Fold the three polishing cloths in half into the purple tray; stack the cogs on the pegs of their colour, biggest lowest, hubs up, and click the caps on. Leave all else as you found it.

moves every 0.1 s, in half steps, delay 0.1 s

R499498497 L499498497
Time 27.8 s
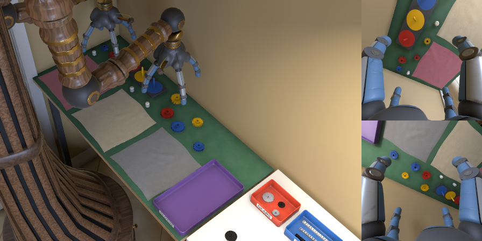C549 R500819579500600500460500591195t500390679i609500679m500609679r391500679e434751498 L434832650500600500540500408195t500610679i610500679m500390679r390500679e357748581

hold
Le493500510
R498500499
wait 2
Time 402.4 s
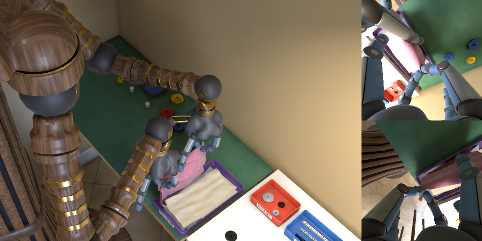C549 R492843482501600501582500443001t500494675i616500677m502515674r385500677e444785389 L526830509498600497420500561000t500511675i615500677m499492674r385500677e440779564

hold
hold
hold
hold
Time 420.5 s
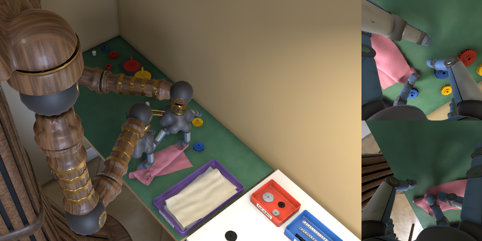C549 R466870524487599506588514455043t500468679i646500658m500531679r354500657e442794421 L503870554491599511429486569044t500532679i646500658m500469679r354500657e406791562

Rm500501500 L498502499
R498502499
L497500501m500499500
R497502501
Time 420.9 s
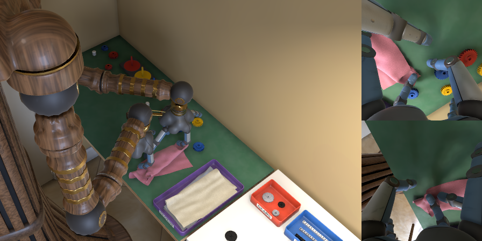C549 R466870524487599506588514455043t500468679i646500658m500531679r354500657e442794421 L503870554492599511429486569043t500532679i646500658m500469679r354500657e407791562

R497504501 L497502501
R494502504 L494502504
R488500507m501501500 L489500508m500498501
R484500510 L486498511
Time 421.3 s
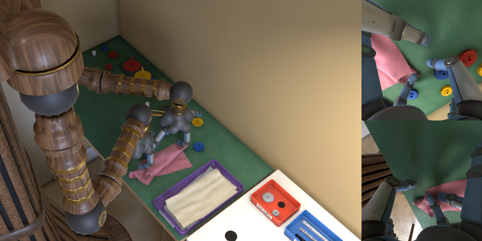C549 R465871524487599506588514455044t500468679i646500658m500532679r354500657e442794421 L503871554492599511429486569043t500532679i646500658m500469678r354500657e406791562

R484500510 L486500511
R486500511 L486500511
R486500511 L486500511m500501500
R487500509 L486500511
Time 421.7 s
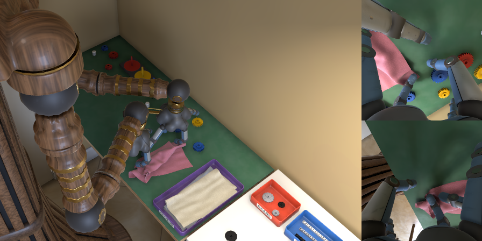C549 R462871527488599506588514455045t500468679i646500658m500532679r354500657e442794423 L500871557492599511429487569045t500532679i646500658m500467679r354500657e403792559

R487500509 L486498511
R484502510m500499500 L486500511
R484504510 L487500509502500501500
R486504511m499499500 L489500510
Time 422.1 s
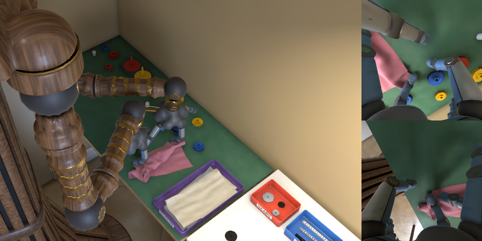C549 R459872529487599506588514455045t500468679i646500658m501532679r354500657e441794425 L497871560492599511429487570044t500532679i646500658m500468679r354500657e399793554

R484504510 L486500511
R484504510 L486500511
R482502509m501497500 L486498511
R481502511 L488498512
